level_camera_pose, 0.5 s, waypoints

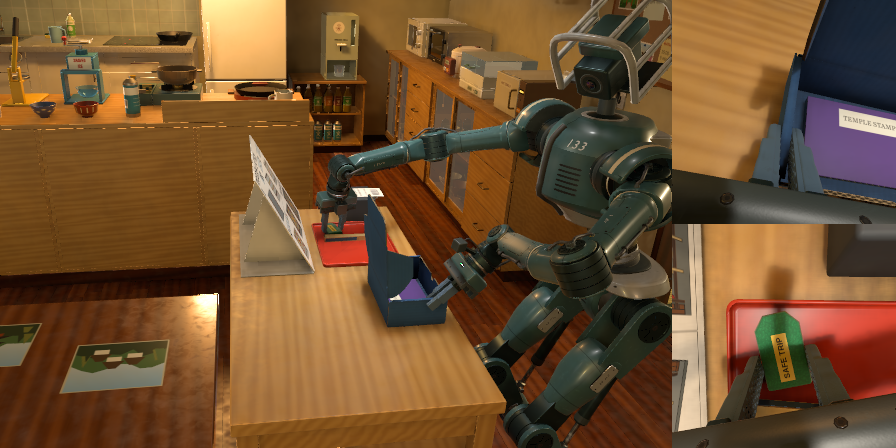R 9 743 1692, -10 97 24, 92 -1 39, 43. L 235 709 1204, -72 68 -11, -16 0 99, 9. Base. Camera 847, 1 40 92, 100 -3 0
R502686673490597524592499539043 L559677551428568489484500599009 B500500500

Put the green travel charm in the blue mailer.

R506667667488596524590500544037 L559677551428568488484500599007
